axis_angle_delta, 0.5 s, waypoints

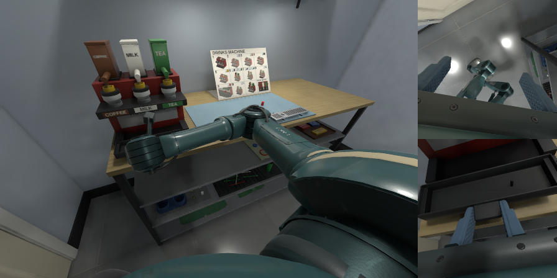R 504 -92 50, 78 -16 -61, -20 -98 -1, 39. L 340 400 193, 0 -1 -100, 64 -76 1, 110. Base. Head -34 38. Camera 101 -48 373, 65 -44 -62, -56 -83 0

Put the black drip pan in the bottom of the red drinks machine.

right position: 1.8 -1.2 -0.9; rotation: -0.56 -0.12 -0.82 2.6; gripper: 3.0
left position: 0.0 0.0 0.0
base: 0.0 0.0 0.0
head: 0.1 0.0
